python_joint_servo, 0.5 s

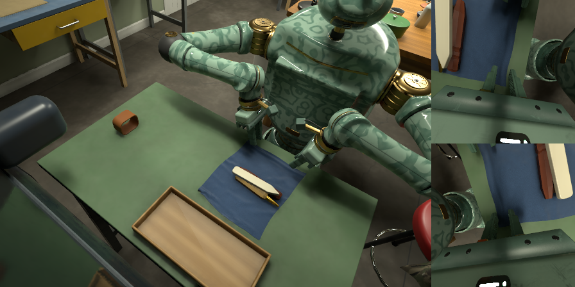R joints 104 40 -83 134 -116 89 -19, 390 -60 892, 2 35 -94, 100 -6 0, 24. L joints 98 44 -76 134 -116 95 -32, 390 82 894, -1 -34 -94, -100 5 -1, 26. Torso joints 189. Base. Camera 932 125 1505, -55 -34 -76, -59 80 7
right.servo_j([1.814, 0.699, -1.456, 2.333, -2.025, 1.554, -0.330])
right.gripper.move(0.024)
left.servo_j([1.709, 0.764, -1.334, 2.335, -2.032, 1.666, -0.562])
left.gripper.move(0.026)
torso.move(0.189)
base.move(0.000, 0.000, 0.000)

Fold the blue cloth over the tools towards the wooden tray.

right.servo_j([1.770, 0.701, -1.494, 2.336, -2.081, 1.522, -0.320])
left.servo_j([1.662, 0.769, -1.372, 2.330, -2.083, 1.628, -0.564])
